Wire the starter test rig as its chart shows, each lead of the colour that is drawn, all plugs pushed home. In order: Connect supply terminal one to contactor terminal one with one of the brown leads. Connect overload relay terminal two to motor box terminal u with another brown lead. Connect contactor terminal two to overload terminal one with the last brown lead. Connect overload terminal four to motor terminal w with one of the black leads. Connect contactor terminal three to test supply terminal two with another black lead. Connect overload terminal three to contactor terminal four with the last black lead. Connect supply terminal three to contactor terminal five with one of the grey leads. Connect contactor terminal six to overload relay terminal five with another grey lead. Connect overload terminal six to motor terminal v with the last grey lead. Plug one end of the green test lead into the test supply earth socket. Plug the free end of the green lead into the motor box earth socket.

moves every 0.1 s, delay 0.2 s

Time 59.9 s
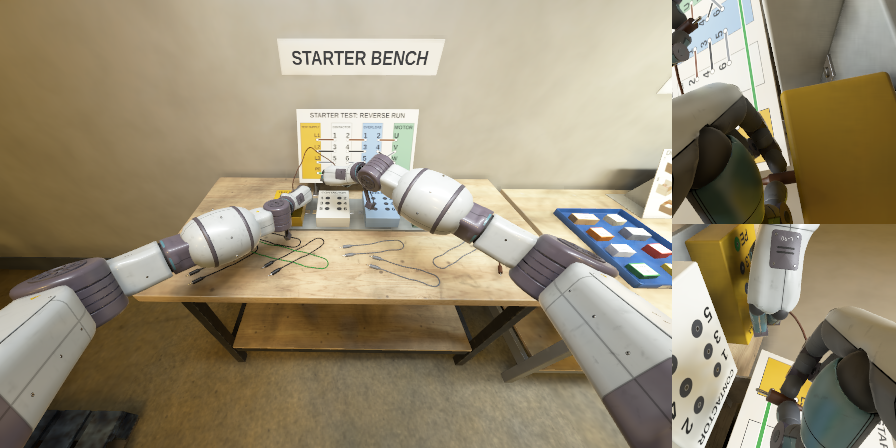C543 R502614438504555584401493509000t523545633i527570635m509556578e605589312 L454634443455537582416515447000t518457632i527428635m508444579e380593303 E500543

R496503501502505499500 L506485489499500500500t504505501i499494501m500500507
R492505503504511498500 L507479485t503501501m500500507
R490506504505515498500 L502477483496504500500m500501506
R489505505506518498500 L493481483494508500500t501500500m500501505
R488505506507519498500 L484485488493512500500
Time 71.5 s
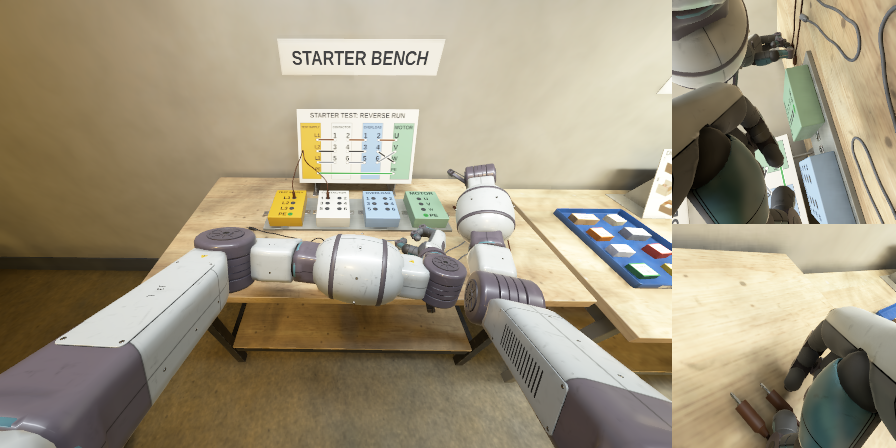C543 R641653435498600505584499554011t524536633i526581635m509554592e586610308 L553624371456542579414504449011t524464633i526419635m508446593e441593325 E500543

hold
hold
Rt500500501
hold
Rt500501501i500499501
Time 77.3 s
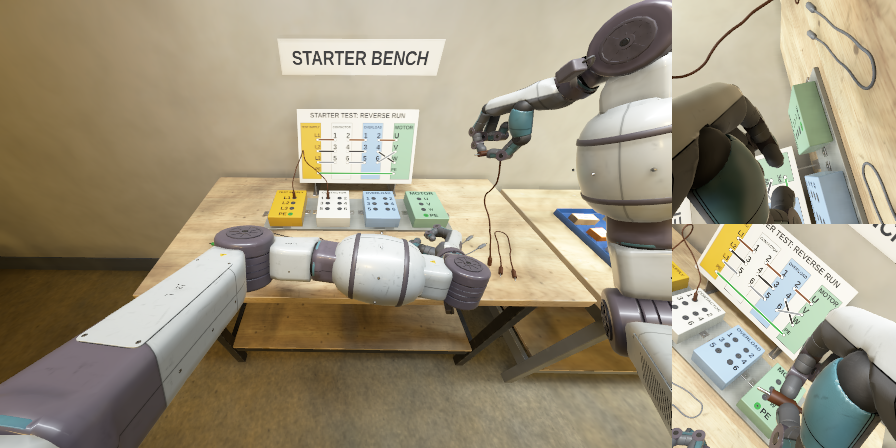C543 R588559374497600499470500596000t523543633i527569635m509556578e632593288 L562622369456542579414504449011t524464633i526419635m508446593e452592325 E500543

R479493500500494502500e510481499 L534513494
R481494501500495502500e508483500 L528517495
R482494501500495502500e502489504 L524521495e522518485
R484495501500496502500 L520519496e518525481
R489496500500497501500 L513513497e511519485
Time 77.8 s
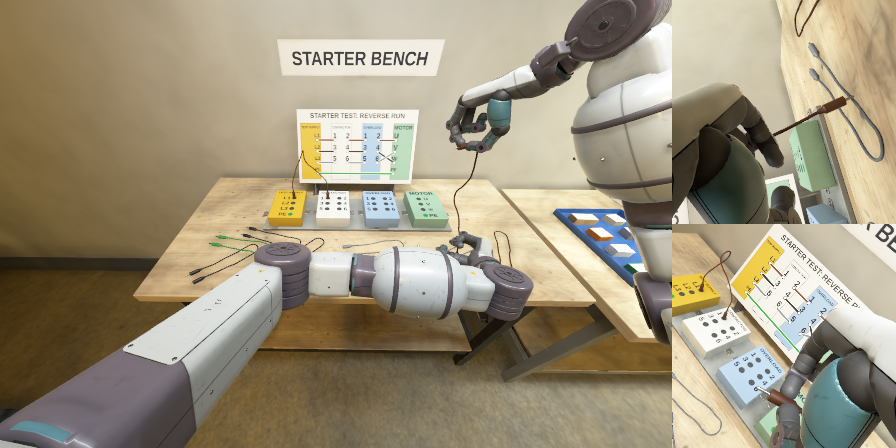C543 R573555374496600498457500590000t523543633i527569635m509556578e638580289 L583628366455542579414504449011t524464633i526419635m508446593e471599319 E500543

R495498500
hold
hold
hold
hold
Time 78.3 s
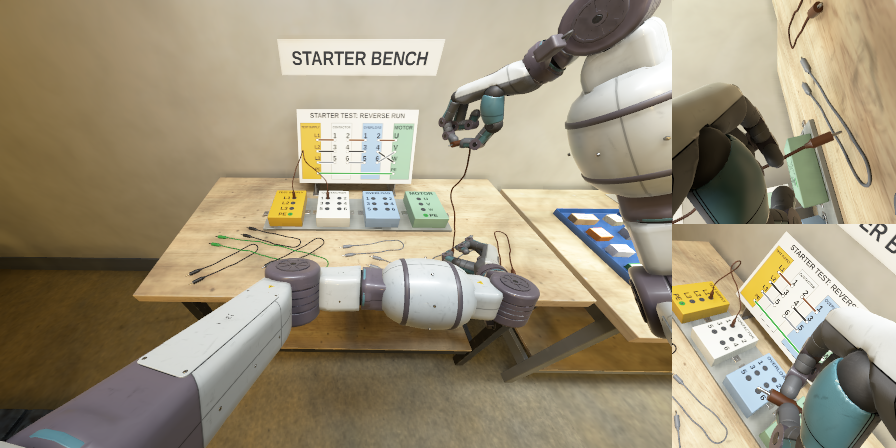C543 R570553374495600498454500589000t523543633i527569635m509556578e637579292 L588632364456542579414504449011t524464633i526419635m508446593e476605314 E500543

hold
hold
hold
hold
hold
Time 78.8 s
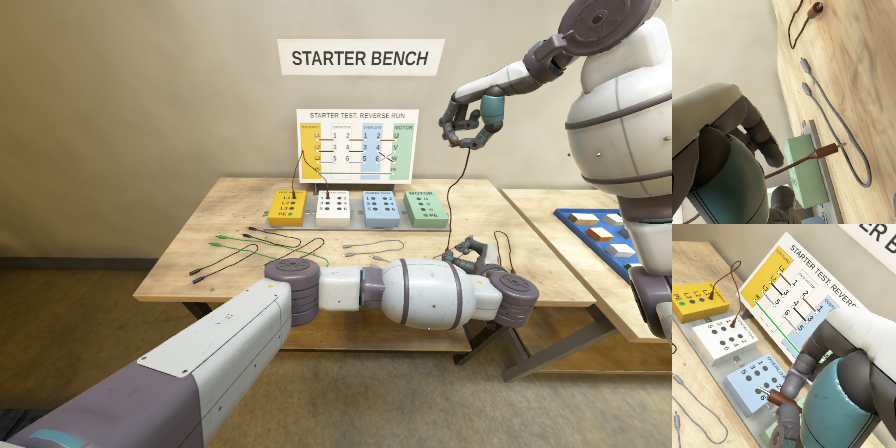C543 R570553374495600498454500589000t523543633i527569635m509556578e637579292 L588632364456542579414504449011t524464633i526419635m508446593e476605314 E500543

hold
hold
hold
hold
hold
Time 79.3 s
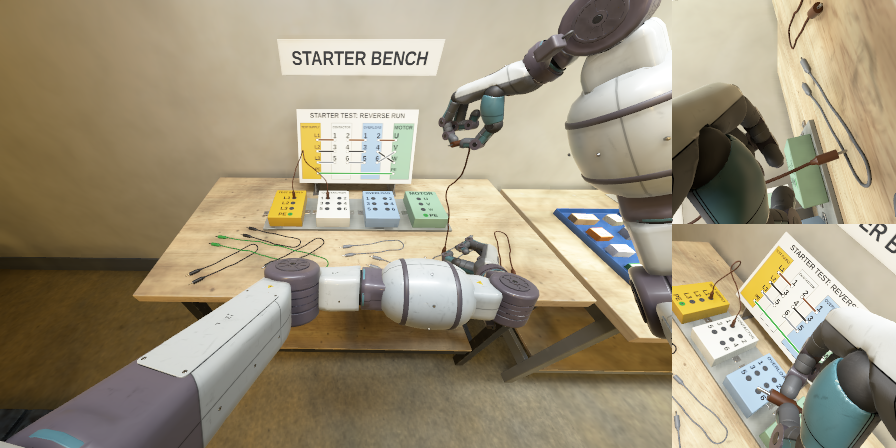C543 R570553374495600498454500589000t523543633i527569635m509556578e637579291 L588632364456542579414504449011t524464633i526419635m508446593e476605314 E500543

hold
hold
hold
hold
hold
R505500496 L505510502
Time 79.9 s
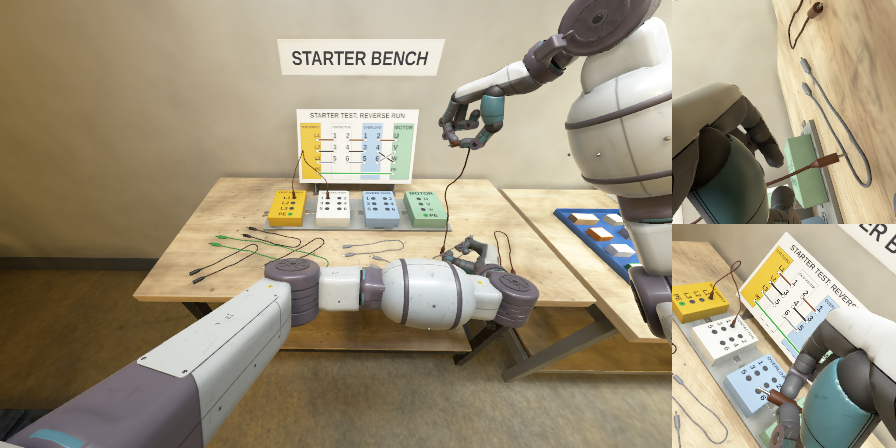C543 R570553374495600498454500589000t523543633i527569635m509556578e637579292 L588632364456542579414504449011t524464633i526419635m508446593e476605314 E500543

R510500492499500499500e513491489 L510521504
R514500490498500499500e520484484 L512528507
R515500490498500499500e518485485 L510526509501500500500
R514500490498500499500 L502523513
R511500492498500499500 L496517515
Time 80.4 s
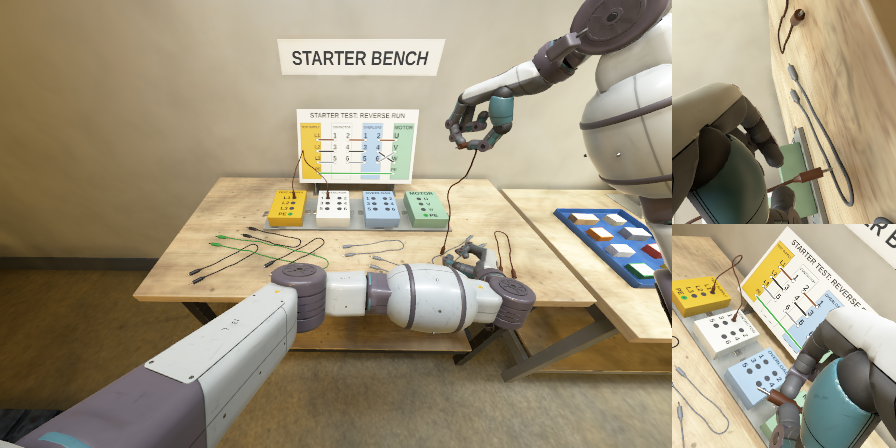C543 R573553371496600497454501589000t523543633i527569635m509556578e641576288 L591638366456542579414504449011t524464633i526419635m508446593e479607311 E500543

R507499495 L494509512
R502500498499500500500
hold
R501500500
hold
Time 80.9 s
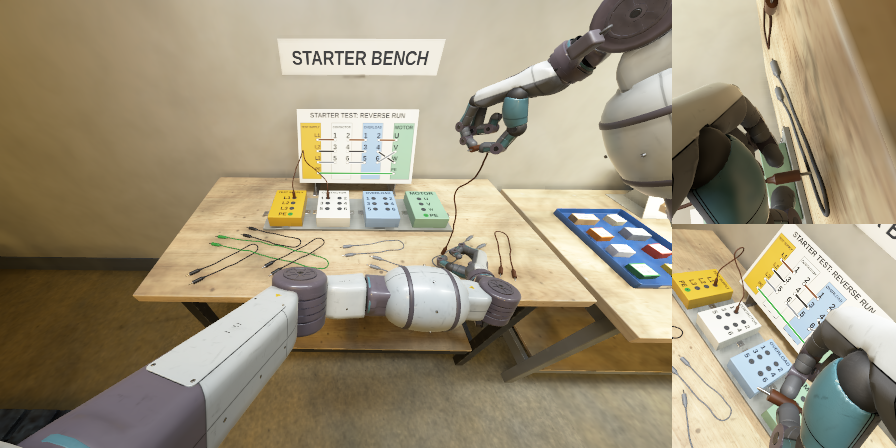C543 R577553368497600494454504589000t523543633i527569635m509556578e645574283 L591646371455542579414505449011t524464633i526419635m508446593e480609310 E500543

hold
hold
hold
L500500508
L500501516499500500500t500499500i500502500
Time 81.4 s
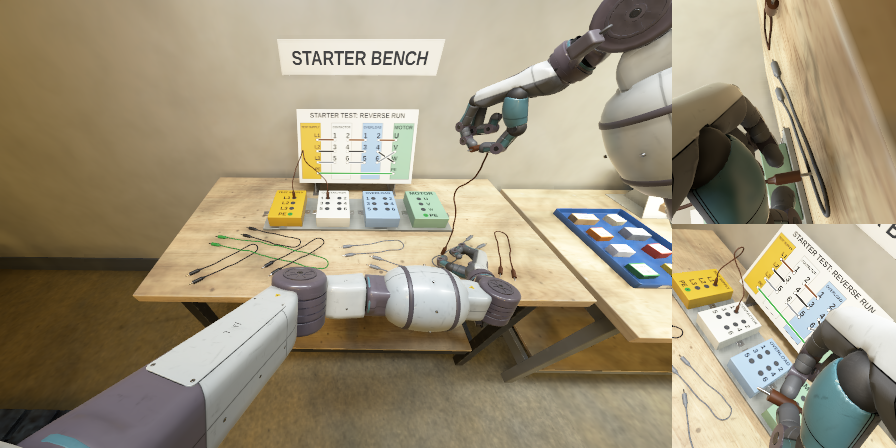C543 R578553368497600494454504589000t523543633i527569635m509556578e645574284 L591646371456542579414505449011t524464633i526419635m508446593e479609310 E500543

L499501518t500496500i500504500
L497501513t500498499i500502499m500500499
L497501507t500501500i500501500m500499500
Lt500498500i500502500
L500500500t501499499i501503499m500500499
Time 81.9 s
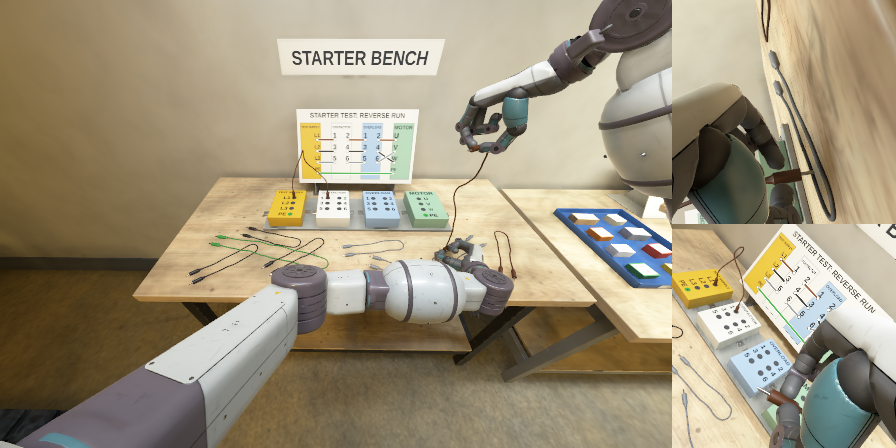C543 R578553368497600494454504589000t523543633i527569635m509556578e645574284 L590646377455543579414504449007t524462633i526422635m508446593e479607311 E500543

Lt500500501i500501500m500501500
Lt500498501i500503501m500500501
Lt500496501i500504501m500500501
Lt500495500i501505500
Lt500496500i501506500
Lt500500499i500502499
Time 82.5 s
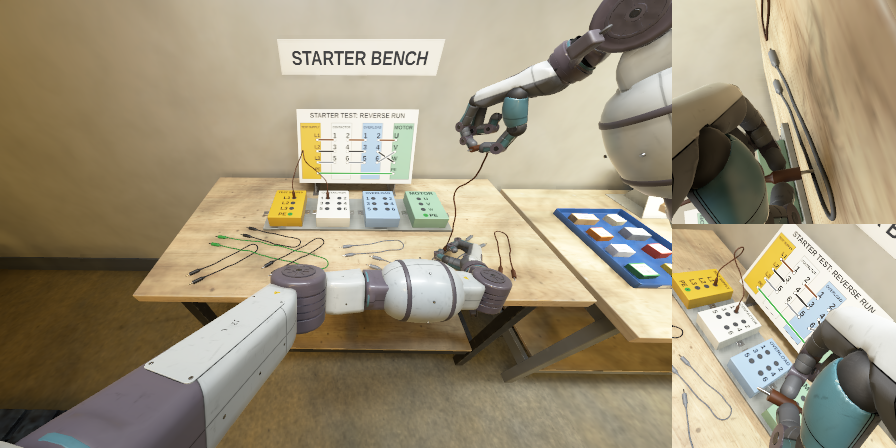C543 R578553368497600494454504589000t523543633i527569635m509556578e645574284 L590646378456543579414505449003t524459634i527426636m509446593e479607311 E500543

Lt501496497i501504497m500500497
Lt501492495i501507495m500501496
Lt501491496i501508496m500500496
Lt501491496i501508496m500500496
Lt501491497m500500496
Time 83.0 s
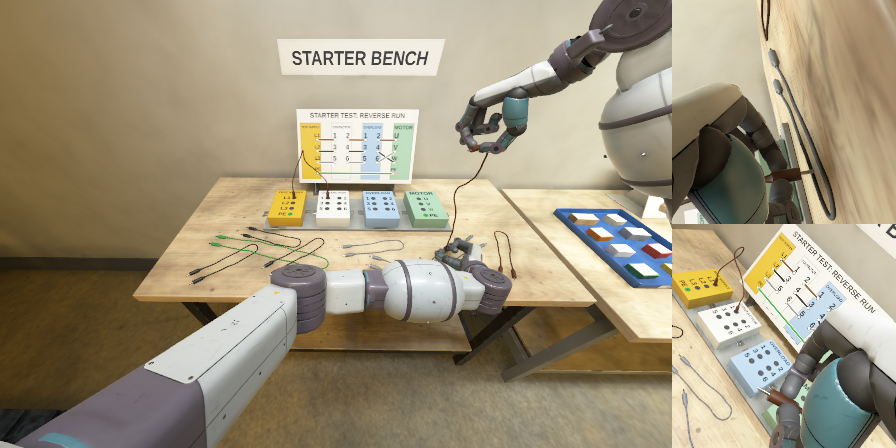C543 R578553368497600494454504589000t523543633i527569635m509556578e645574284 L590646378456543579414505449000t524458633i527429635m509446591e479607311 E500543

Lm500500496
Lm500500496
hold
Lm500500496
hold
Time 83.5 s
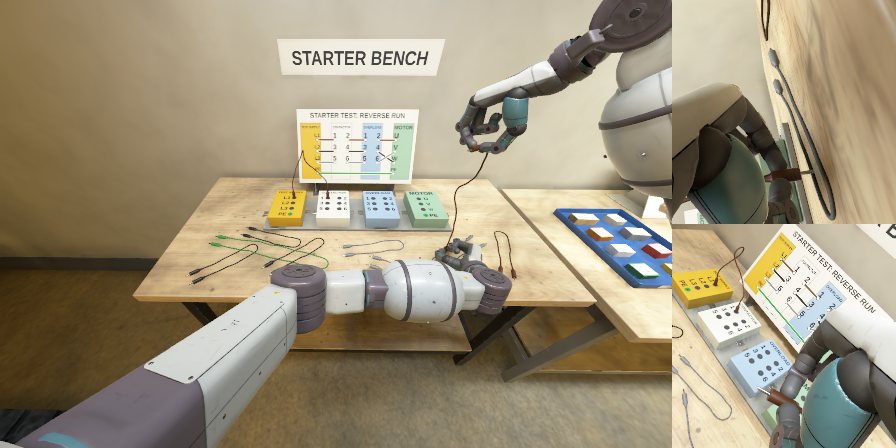C543 R578553368497600494454504589000t523543633i527569635m509556578e645574284 L590646378456543579414505449000t524456632i527430635m509446584e479607311 E500543

hold
Lm500499498
hold
hold
R506505511504496498500t503512495i502490495 L499494501t502489495i502510495m500499500e499494504
R513511523508492495500 L498487503
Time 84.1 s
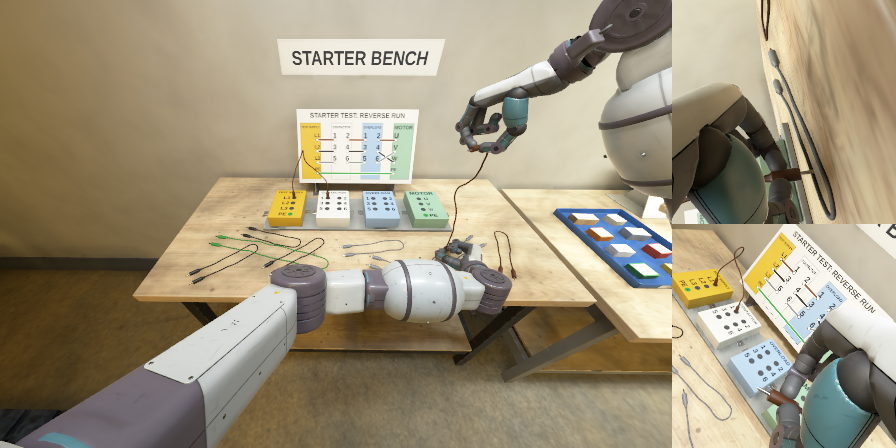C543 R578553368497600494454504589000t523543633i527569635m509556578e645574284 L590646378456543579414505449000t524456632i527430635m509445579e479607311 E500543

R519516533512490494500t503513494i502489494 L494483508t502488495i502511495
R520519536513489493500 L490484514500500500500
R521519538514488493500 L485483521
R521518538514487493500 L482482525501500500500
R521519537515487493500 L478483528
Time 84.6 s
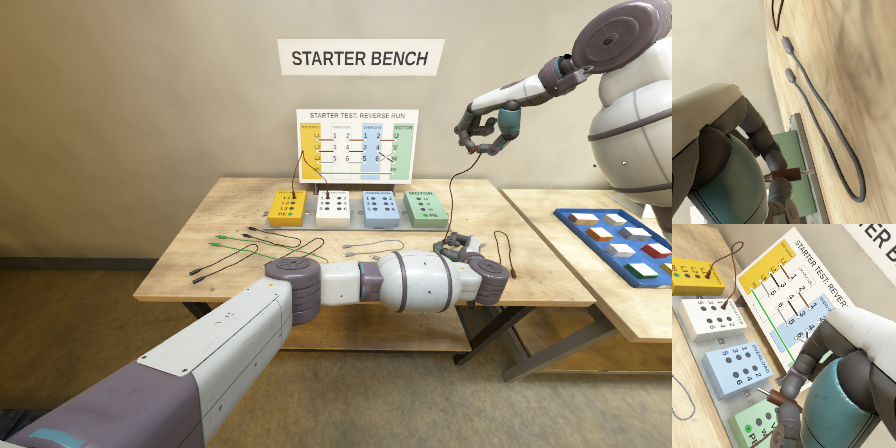C543 R585560382506599510441496581000t523544633i527569635m509556578e645576282 L587639382456542579414505449000t524456632i527430635m509444579e476605314 E500543

R520520536515488492500 L477483530501500500500e480487514
R517523534514488493500 L476483532e480485514
R513526531514489493500 L476486532e480487511
R508528528513489494500 L476487533501500500500e481489509
R504529524512490494500 L476487532e482489509
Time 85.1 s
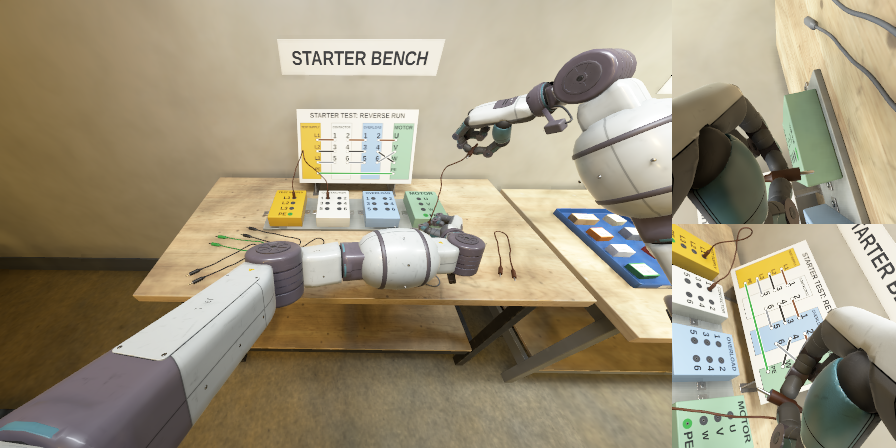C543 R596570401513593535424487563000t523544632i527569635m509556578e644582280 L576631397456542579414505449000t524456633i527430635m509444579e467599320 E500543

R501531522512490494500 L475487533e482489509
R500531521512491494500 L476487532501500500500e482489508
R499532521511491494500 L475488532e483489507
R499532520511490494500 L476486532501500500500e484488507
R500532520511490494500 L475487533e485488507
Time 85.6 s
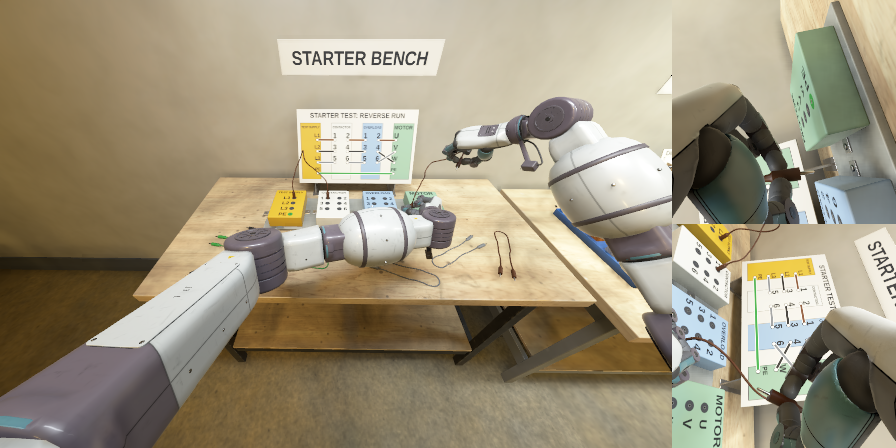C543 R598585414515582555412485546000t523544632i527569635m509556578e641590278 L564624413455540580414506449000t524456633i527430635m509444579e457593325 E500543

R500534520511491495500 L477489532501500500500e487490506
R500532521511491495500 L480492531e490491505
R500532521511490494500 L484496530e495493503
R500532521511490494500 L488502528e500495502
R500533521511491495500 L492505525501500500500e504497501
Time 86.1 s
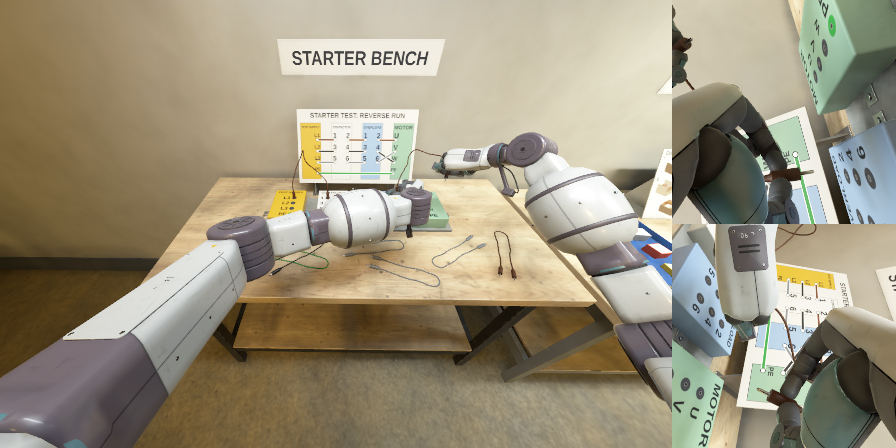C543 R597600425511569571405487527000t523544632i527569635m509556578e637598278 L552619429455539580414506449000t524456633i527430635m509444579e451587328 E500543

R500532520510492495500 L495509522e507499500
R500527518509492495500 L498510519e509500500
R500515511506495497500 L499507512
hold
hold
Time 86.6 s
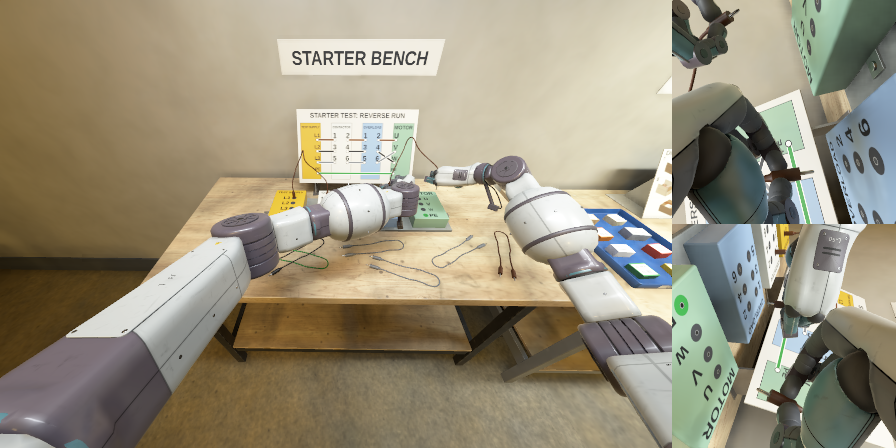C543 R597614435505556583401492511000t523544632i527569635m509556578e628606281 L549621440455539580414507449000t524456633i527430635m509444579e453586328 E500543

hold
hold
hold
R500501501
L500500501
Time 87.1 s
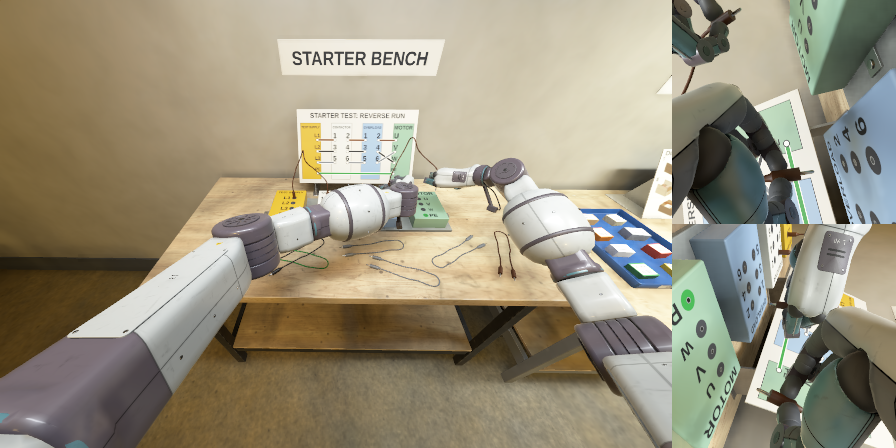C543 R597615436504554584401493510000t523544632i527569635m509556578e627607282 L549622441455539581414507449000t524456633i527430635m509444579e453586328 E500543

R500500501
L501500500
R500500500
hold
hold
